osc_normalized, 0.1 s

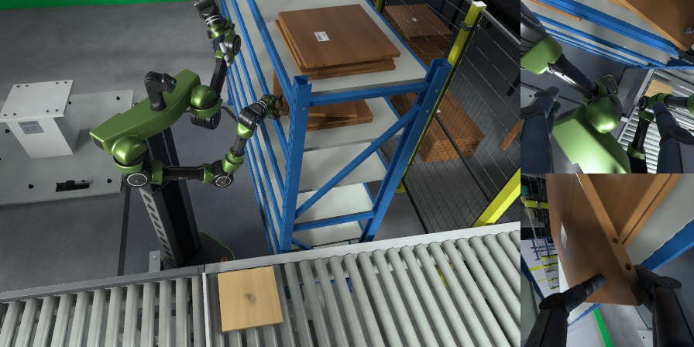R 418 375 784, 4 78 -63, 4 -63 -78, 18, tips 0 -11 141, 12 23 145, -12 24 145. L 132 329 965, 7 10 -99, 89 -47 1, 126, tips 0 75 145, 12 -74 147, -12 -74 147. Camera 1127 -740 1864, -38 52 -76, 81 59 0

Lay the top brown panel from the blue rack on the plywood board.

[0.035, -0.103, 0.006, 0.011, -0.002, 0.044, 0.96, 0.000, -0.006, 0.009, 0.000, -0.010, -0.003, 0.000, -0.006, -0.005, 0.000, 0.001, 0.000, 0.000, 0.000, 0.000, -1.00, 0.000, 0.000, 0.000, 0.000, 0.000, 0.000, 0.000, 0.000, 0.000]
